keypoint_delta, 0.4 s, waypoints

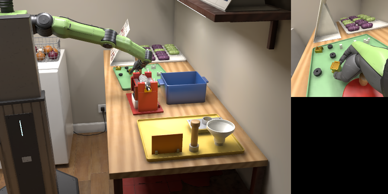R -93 717 2045, -61 77 20, 32 1 95, 11, tips 15 28 124, 16 65 125, 6 43 68, -10 41 60. Base. Camera 763, 0 40 91, 100 1 0

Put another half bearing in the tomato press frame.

R476464530512508496497504477t502515495i501485495m500500497r500500497 B500500500
